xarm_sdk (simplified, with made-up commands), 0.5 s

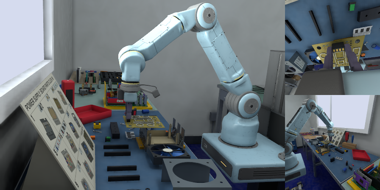R 562 120 128, 1 0 -100, 0 -100 0, 29. Base. Camera 693 1067 411, -18 -96 -21, -98 17 6
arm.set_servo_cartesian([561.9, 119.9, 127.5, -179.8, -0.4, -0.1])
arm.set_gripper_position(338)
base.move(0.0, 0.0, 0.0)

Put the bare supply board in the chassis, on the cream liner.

arm.set_servo_cartesian([486.2, 89.4, 118.1, -179.9, -0.1, -0.1])
arm.set_gripper_position(0)
base.move(0.0, 0.2, 0.0)
